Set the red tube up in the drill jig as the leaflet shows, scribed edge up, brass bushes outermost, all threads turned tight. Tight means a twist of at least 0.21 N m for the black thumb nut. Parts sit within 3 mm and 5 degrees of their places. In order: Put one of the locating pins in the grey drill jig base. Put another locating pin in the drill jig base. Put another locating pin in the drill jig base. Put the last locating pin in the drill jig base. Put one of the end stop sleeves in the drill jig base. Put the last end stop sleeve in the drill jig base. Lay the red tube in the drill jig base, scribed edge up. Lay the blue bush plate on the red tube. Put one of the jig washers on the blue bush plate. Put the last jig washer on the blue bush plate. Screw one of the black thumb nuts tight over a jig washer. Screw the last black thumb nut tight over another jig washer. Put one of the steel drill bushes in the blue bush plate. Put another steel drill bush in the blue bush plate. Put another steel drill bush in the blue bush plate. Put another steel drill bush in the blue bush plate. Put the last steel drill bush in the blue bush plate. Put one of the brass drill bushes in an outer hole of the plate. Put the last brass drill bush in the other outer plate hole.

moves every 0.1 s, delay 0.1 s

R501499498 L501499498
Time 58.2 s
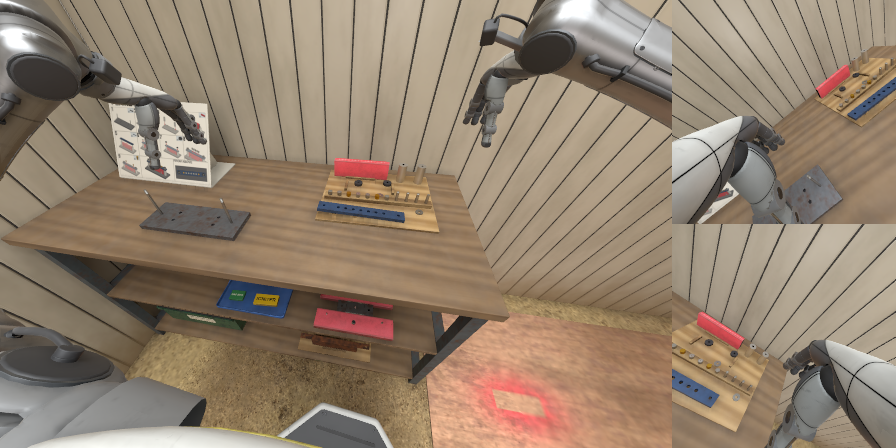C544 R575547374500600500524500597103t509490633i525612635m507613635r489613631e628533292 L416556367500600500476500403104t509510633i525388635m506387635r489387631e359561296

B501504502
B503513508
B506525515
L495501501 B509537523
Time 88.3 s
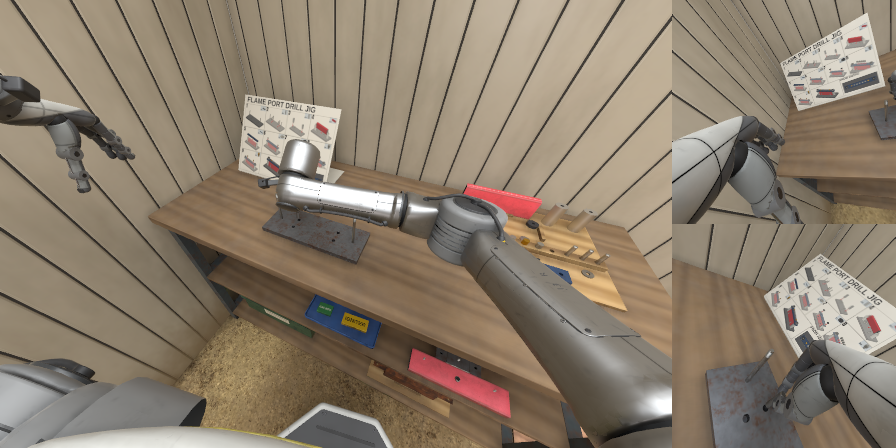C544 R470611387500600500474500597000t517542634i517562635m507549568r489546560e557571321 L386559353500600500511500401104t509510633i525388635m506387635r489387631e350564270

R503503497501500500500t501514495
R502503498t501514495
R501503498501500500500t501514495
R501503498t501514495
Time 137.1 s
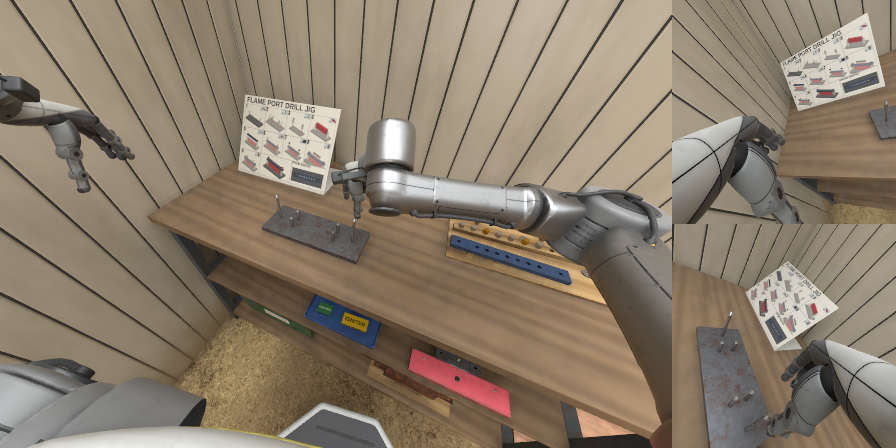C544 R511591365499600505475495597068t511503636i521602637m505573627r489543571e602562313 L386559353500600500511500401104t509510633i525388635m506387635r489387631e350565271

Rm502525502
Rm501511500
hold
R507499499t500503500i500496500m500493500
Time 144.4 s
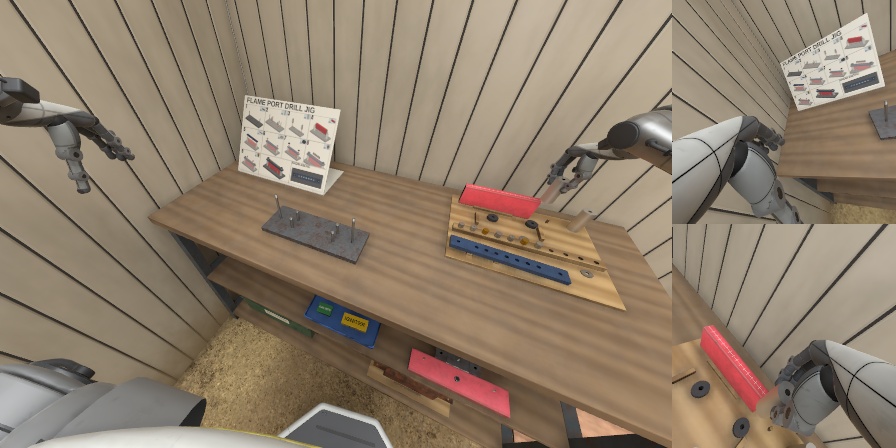C544 R652588385501600500512499599022t515530634i526569635m507567635r489546561e644552273 L386559353500600500511500401104t509510633i525388635m506387635r489387631e350565270

R445486500499496501500t501520494
R444489500499496501500t501520494
R443491500500496501500t501520494m500491496
R443493500500495501500t501520494e493497511
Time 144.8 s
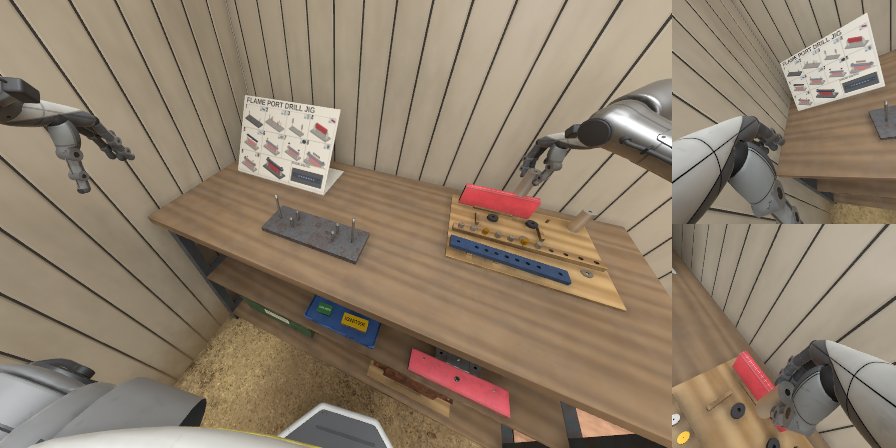C544 R629584386500600500507500600022t515530634i526569635m507567635r489547561e643551274 L386559353500600500511500401104t509510633i525388635m506387635r489387631e350565270

R443494500500495500500t501520494
R443494499500496500500t501520494
R443494499500496501500t501520494
R444494500499495501500t501520494
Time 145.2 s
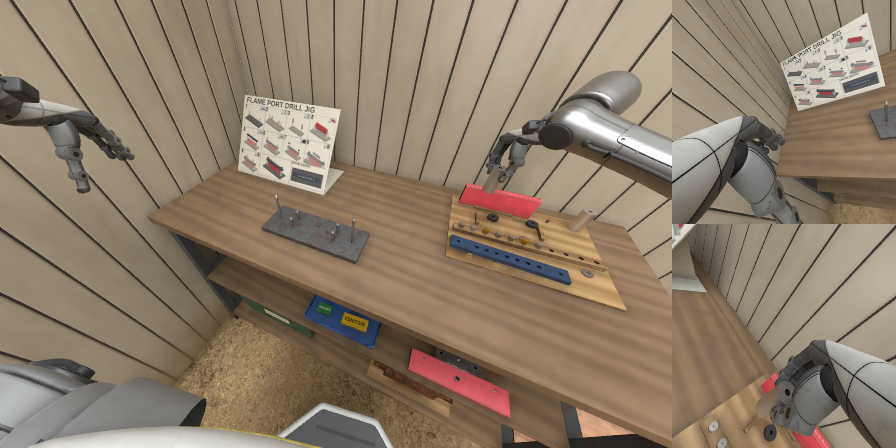C544 R604581386500600500501500600022t515530634i526569635m507567635r489547561e639550280 L386559353500600500511500401104t509510633i525388635m506387635r489387631e350565270

R445495500499495500500t501520494
R444495499500495500500t501520494
R444495499500495501500t501520494e481499523
R445495499500495501500t501520494e480498524
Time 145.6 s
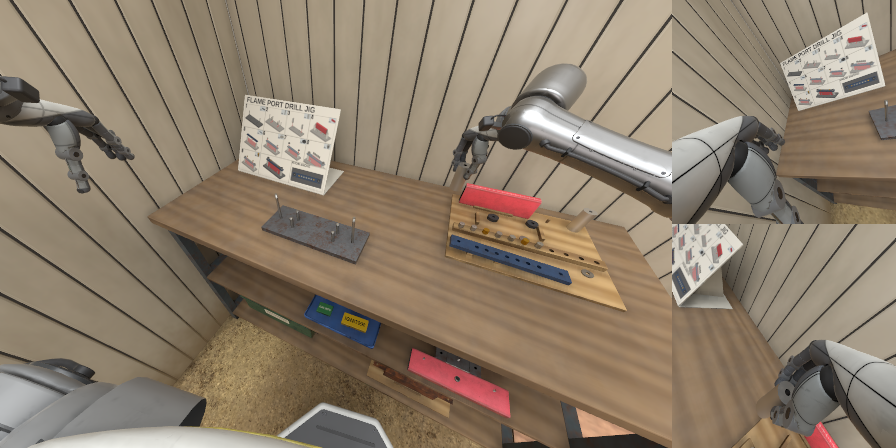C544 R580580387500600500494500600022t515530634i526569635m507567635r489547561e632550290 L386559353500600500511500401104t509510633i525388635m506387635r489387631e350565270

R444494500500495501500t501520494e477497525
R444494500500495501500t500520494
R444494499500495500500t500520494
R445494499500495500500t500520494
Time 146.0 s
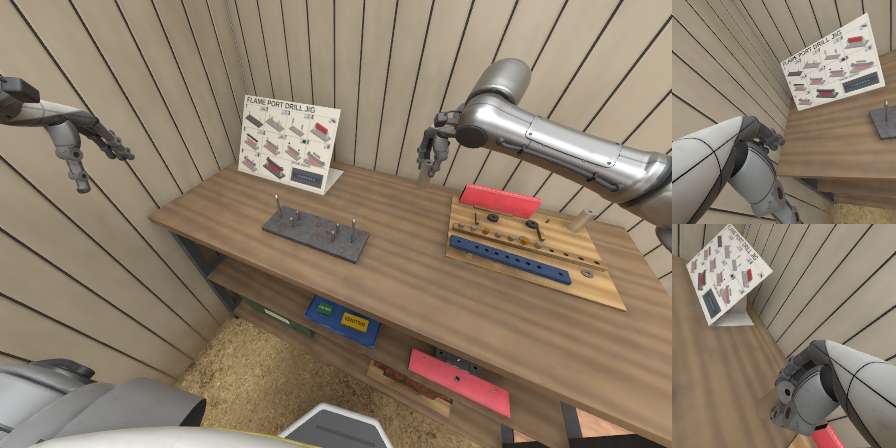C544 R556578387500600499486501599022t515530634i526569635m507567635r489547561e622549300 L386559353500600500511500401104t509510633i525388635m506387635r489387631e350565270

R445494499501495500500t500520494
R445494499501495501500t500520494
R445495499500495501500t500520494
R444494500500495500500t500520494
